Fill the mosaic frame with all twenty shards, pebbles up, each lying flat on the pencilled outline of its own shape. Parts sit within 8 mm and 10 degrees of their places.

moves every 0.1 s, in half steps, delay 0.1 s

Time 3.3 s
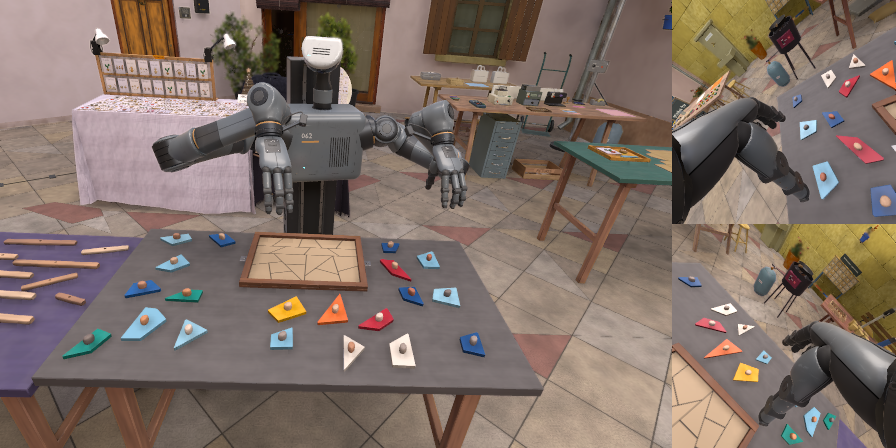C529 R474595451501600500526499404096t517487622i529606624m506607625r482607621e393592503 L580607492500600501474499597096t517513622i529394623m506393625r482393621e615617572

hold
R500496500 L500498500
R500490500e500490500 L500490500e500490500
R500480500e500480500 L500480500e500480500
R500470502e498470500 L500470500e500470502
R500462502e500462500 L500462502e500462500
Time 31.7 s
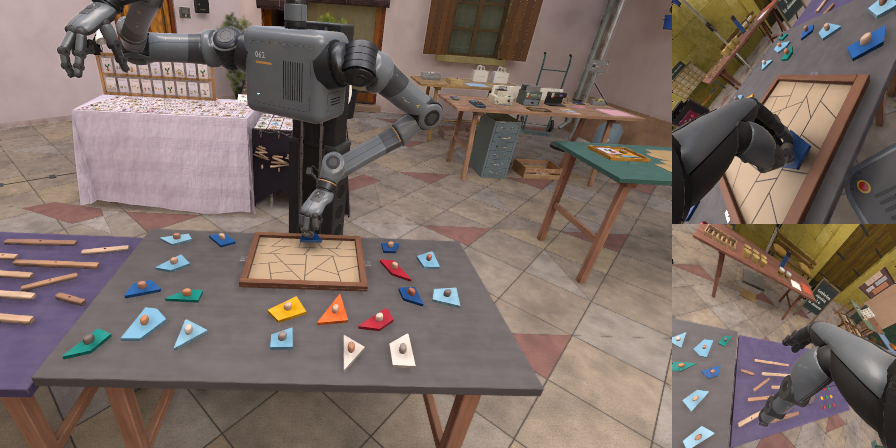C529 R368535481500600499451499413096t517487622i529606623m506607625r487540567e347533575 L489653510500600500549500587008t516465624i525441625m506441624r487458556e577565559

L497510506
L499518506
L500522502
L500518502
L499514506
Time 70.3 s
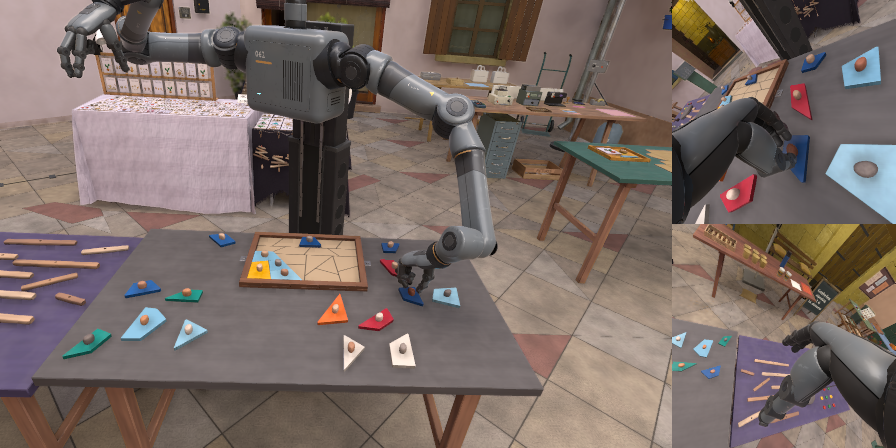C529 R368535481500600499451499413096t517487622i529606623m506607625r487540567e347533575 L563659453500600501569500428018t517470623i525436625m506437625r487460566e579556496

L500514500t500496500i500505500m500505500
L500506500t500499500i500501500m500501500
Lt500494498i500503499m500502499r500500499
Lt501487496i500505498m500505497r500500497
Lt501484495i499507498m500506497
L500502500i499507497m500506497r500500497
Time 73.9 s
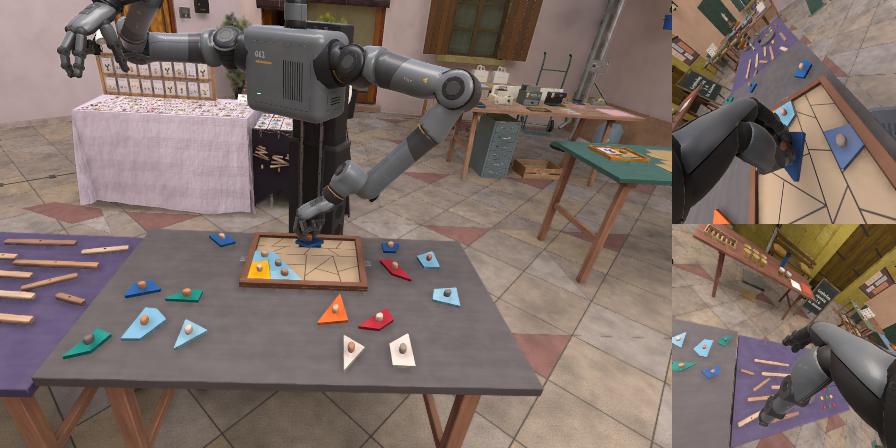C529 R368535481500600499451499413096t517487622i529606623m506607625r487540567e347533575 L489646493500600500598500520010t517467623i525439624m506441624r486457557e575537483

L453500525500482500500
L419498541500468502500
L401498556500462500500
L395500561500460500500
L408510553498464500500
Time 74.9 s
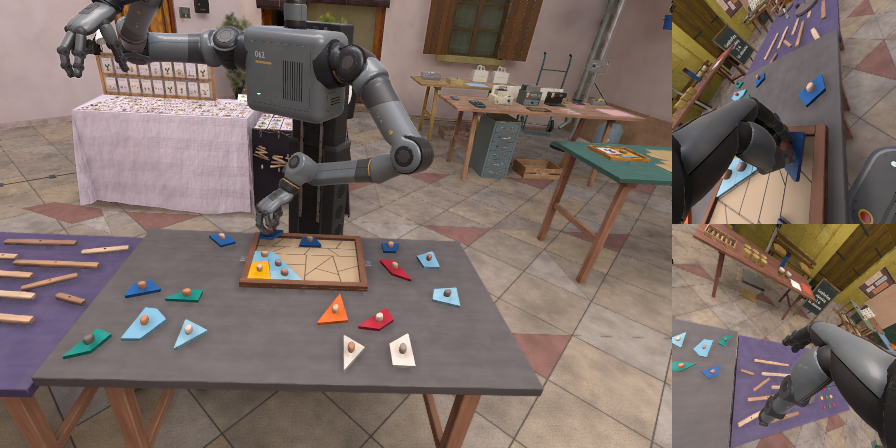C529 R368535481500600499451499413096t517487622i529606623m506607625r487540567e347533575 L458653510500600500581500559010t517467623i525439624m506441624r486457557e555578485

hold
hold
hold
L499502506500496500500
L497506510500492500500
L499512508498492500500
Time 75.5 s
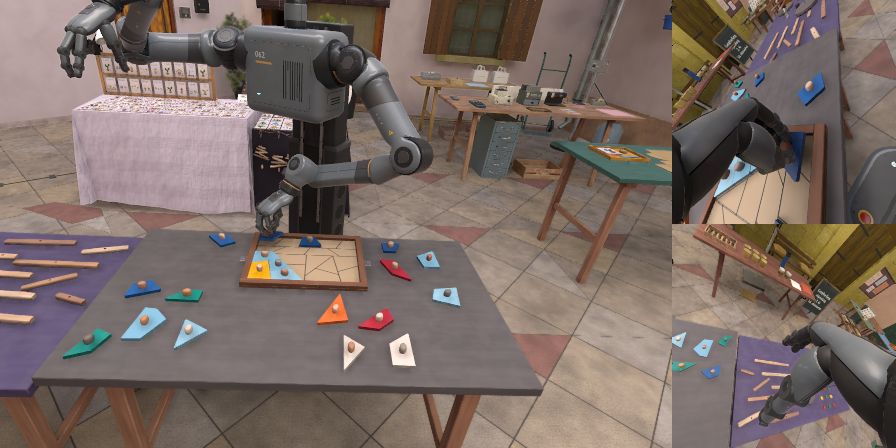C529 R368535480500600499451499413096t517487622i529606623m506607625r487540567e347533575 L457654510500600501580500560010t517467623i525439624m506441624r486457557e554579487

L498518502
L496520503500500500500
L493516505
L495510507
L497506505
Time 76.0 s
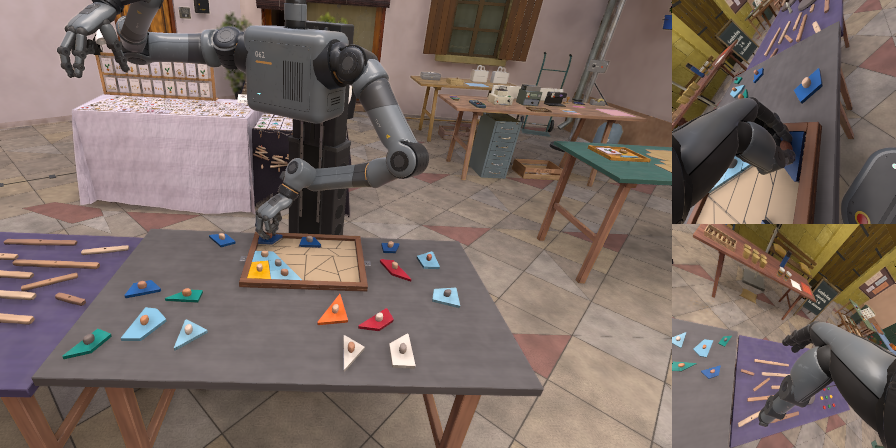C529 R368535480500600499451499413096t517487622i529606623m506607625r487540567e347533575 L456658512500600500578500562010t517467623i525439624m506441624r486457557e553582489

hold
hold
hold
L500500502t501493498i500504499m500503499
L500502502t500499500i500500501m500501500
Lt500501500i500499500m500499500
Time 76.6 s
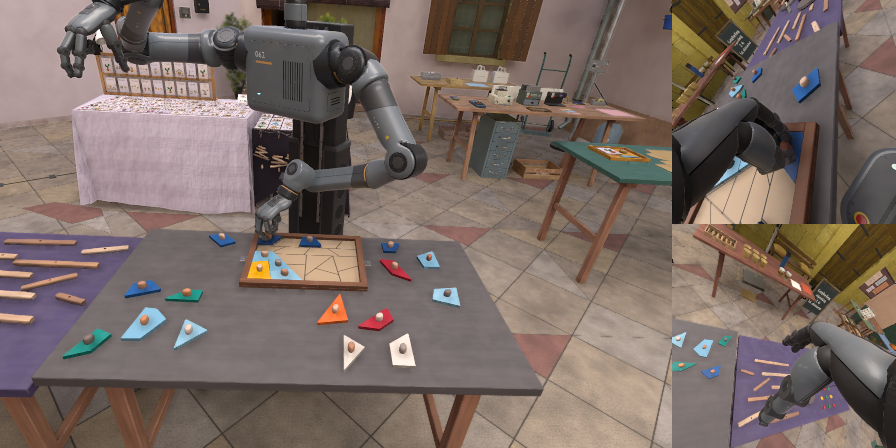C529 R368535480500600499451499413096t517487622i529606623m506607625r487540567e347533575 L456659512500600500578500562012t517467623i525438625m506440625r486457557e552582489

Lt500502500i500499500m500498500
Li500498499
L498494500t500503500i500497500m500497500
L496468501t500506500i501493500m500492500r500501504e501492490
L486444500500498500500m500491500r500501505e496492486
L453444498500496500500i500497500m500495500r500501505e464514491
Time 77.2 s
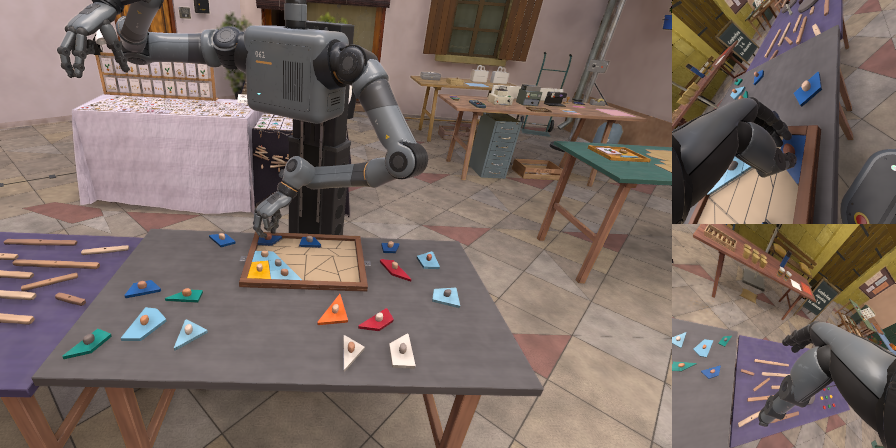C529 R368535481500600499451499413096t517487622i529606623m506607625r487540567e347533575 L455653512500600500578500563026t517474624i525431625m506432625r487458560e552581487

L413456498500494500500m500499500r500501505e427540498
L387478497500492500500i500501500m500501500r500501504e400554508
L381500498500492498500r500501504e389550515
L389512499500492500500e394540519
L405518499500494500500e412526518
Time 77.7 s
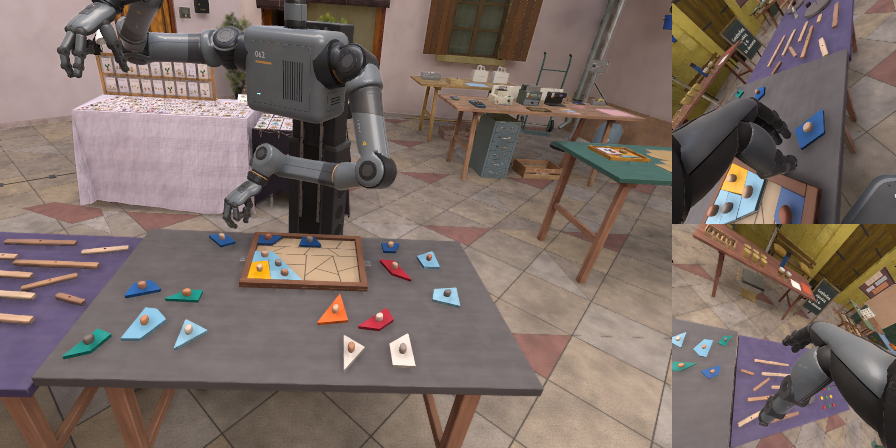C529 R368535481500600499451499413096t517487622i529606623m506607625r487540567e347533575 L427649511501600500574499568027t517475623i525431625m506431625r487460566e528593489

L439528498500496502500e442516516
L470532500
L492522499
hold
hold
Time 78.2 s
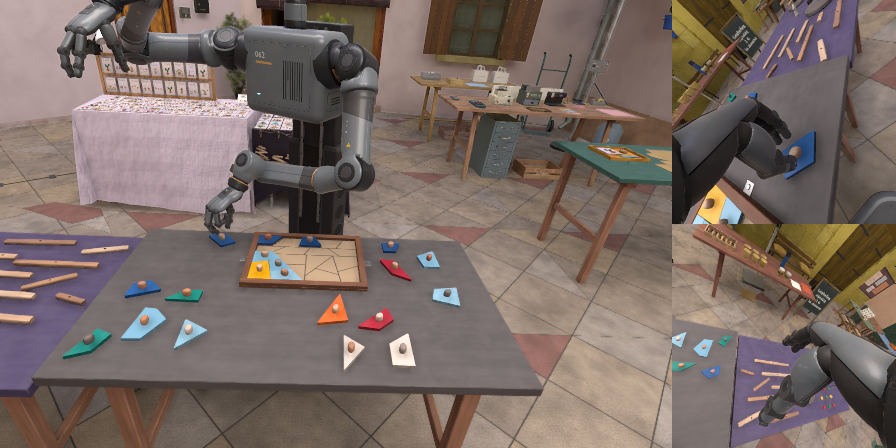C529 R368535481500600499451499413096t517487622i529606623m506607625r487540567e347533575 L419654511500600500572500569027t517475623i525432625m506431625r487460567e519595492

hold
L502518500498498500500t500497500i500503500m500503500
L504536499t500495500i499505500m500505500
L504536501i499506500m500505500
L500524502500500500500t500496500i499506500m500505500
